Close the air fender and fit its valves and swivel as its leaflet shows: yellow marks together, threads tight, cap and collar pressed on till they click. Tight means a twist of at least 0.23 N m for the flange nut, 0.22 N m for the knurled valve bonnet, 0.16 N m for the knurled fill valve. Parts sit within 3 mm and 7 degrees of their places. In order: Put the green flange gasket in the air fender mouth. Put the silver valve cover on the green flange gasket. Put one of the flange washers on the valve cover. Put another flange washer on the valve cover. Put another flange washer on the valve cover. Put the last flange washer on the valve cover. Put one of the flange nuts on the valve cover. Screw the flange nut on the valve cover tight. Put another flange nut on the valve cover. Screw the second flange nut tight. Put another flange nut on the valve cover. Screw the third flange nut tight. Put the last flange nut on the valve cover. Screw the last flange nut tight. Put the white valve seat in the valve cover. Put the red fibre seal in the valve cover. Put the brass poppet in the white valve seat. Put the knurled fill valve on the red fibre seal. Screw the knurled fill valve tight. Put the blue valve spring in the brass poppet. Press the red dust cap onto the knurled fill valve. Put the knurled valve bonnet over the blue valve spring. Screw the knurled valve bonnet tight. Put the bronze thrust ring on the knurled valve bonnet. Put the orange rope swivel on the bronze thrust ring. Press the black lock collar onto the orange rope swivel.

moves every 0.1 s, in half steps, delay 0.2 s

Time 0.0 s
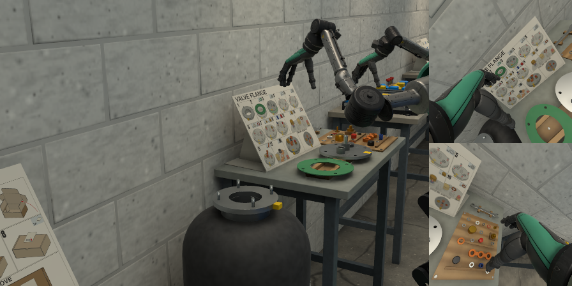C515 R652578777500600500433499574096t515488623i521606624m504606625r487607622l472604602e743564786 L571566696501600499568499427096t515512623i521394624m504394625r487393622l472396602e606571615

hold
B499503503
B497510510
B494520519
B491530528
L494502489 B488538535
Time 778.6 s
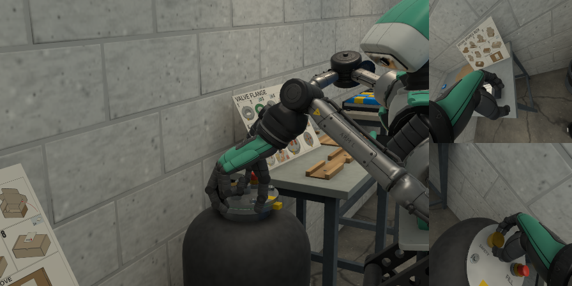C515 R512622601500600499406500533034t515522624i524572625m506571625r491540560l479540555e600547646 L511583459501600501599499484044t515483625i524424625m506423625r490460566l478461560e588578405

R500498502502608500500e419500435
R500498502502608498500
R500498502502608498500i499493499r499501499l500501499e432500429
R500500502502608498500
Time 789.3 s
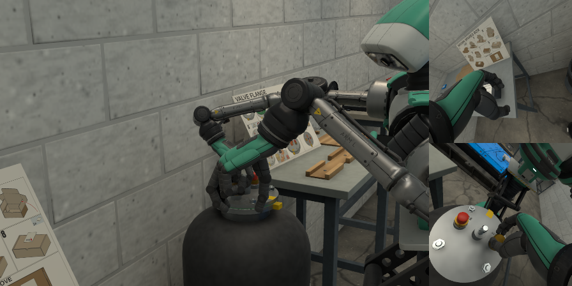C515 R513622602501600501585500448022t530534621i523570625m506573625r490540561l479540554e568563619 L511583459501600501599499484044t515483625i524424625m506423625r490460566l478461560e588578405

Rt494497500r500500502
Rt499504500i500499500l500500502
Rt503506500
hold
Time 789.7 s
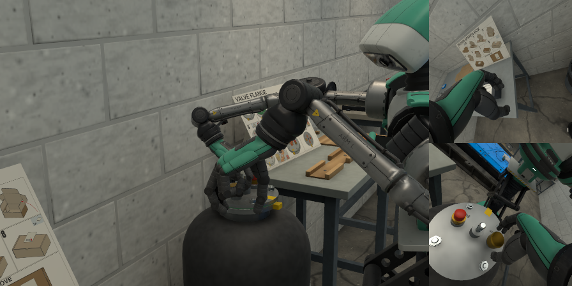C515 R511623601501600501585500448053t512510624i524578626m506578625r490540565l479540558e568563618 L510583458501600501599499484044t515483625i524424625m506423625r490460566l478461560e588578405

Rl500499501
R500498500t501501500
R502490500
R502480500
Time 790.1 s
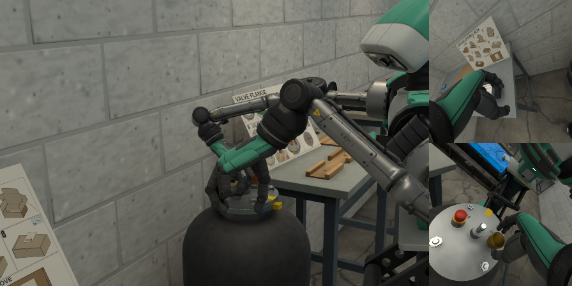C515 R512623601501600501585500448047t514516624i524577626m506578625r490540566l478540559e568563619 L510583459501600501599499484044t515483625i524424625m506423625r490460566l478461560e588578405

R500470500
R500464500
R500462500l501500500
R500468500
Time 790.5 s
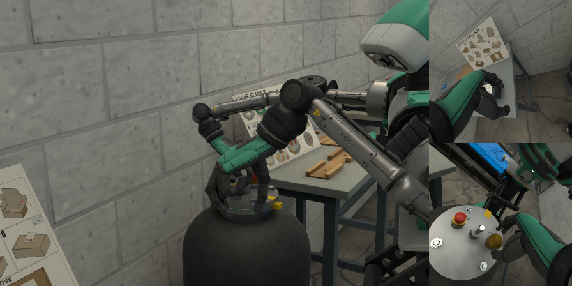C515 R512619601501600501585500448046t515516624i524577626m506578625r490540566l478539560e568561619 L511583459501600501599499484044t515483625i524424625m506423625r490460566l478461560e588578405

R500482500
hold
hold
hold
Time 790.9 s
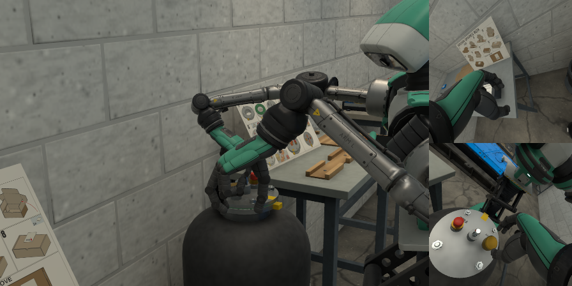C515 R512613601501600501585500448046t515516624i524577626m506578625r490540566l479539560e569559619 L511583459501600501599499484044t515483625i524424625m506423625r490460566l478461560e588578405

Rt500499500i499502500m500499500
Rt500493501i498509501m499491497
Rt500483501i495519501m498474480
Rt500476500i494524499m499468460
Rt501478498i494519497m501479460
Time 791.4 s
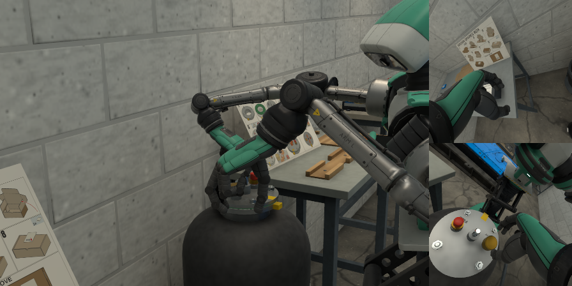C515 R512613601501600501585500448050t515513625i523583626m506572623r490540566l479539560e569559619 L510583459501600501599499484044t515483625i524424625m506423625r490460566l478461560e588578405

Ri496510497m501492471
Rt500495499m501499488
Rm500499494
hold
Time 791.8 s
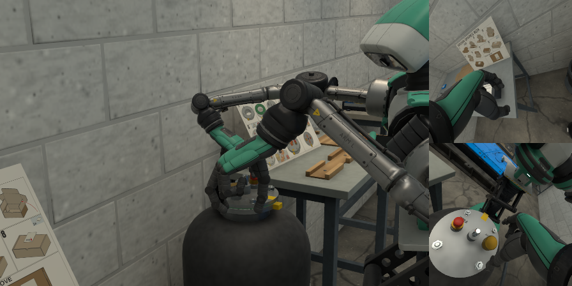C515 R512613601501600501585500448071t516489623i516605624m506544579r490540566l479539560e569559619 L510583459501600501599499484044t515483625i524424625m506423625r490460566l478461560e588578405

R502498498500492500500t500505501i500495501
R507498497500476500500t500511501i499489501m500500499
R509498496500454500500t500513501i499488500e491480482
R514498493500432500500t500512498e493460476
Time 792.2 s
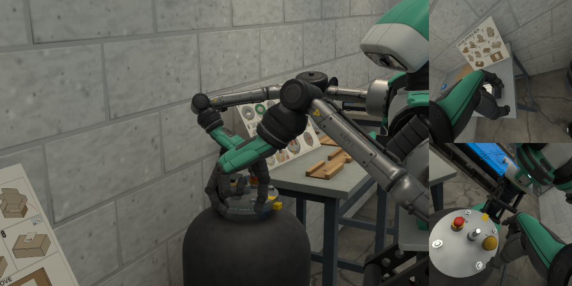C515 R512613601501600501587500451066t515491624i516600626m506544575r490540566l479539560e568559619 L510583459501600501599499484044t515483625i524424625m506423625r490460566l478461560e588578405

R516498491500420500500t500511493i500492491e494456478
R516498491500414500500t500512485i501489483e500452482
R516500493500410500500t500511485i501489484e506456491
R518498493500410500500t500506492i501495493e510458500
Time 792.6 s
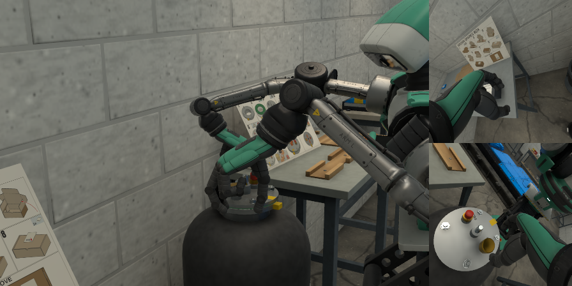C515 R515613599500600501600500498042t515507620i515585621m506544574r490540566l479539560e567552615 L510583459501600501599499484044t515483625i524424625m506423625r490460566l478461560e588578405

R520500492498410500500t500509497i500493499m500500498r500500499l500500499
R518498491498410500500t500500498i500499499m501500500r500501500l500501500
R516498493500412500500t500503500i500497499r500500499l500500499
R516498493500416500500t501499498i500502498m500500501r500500501l500500501
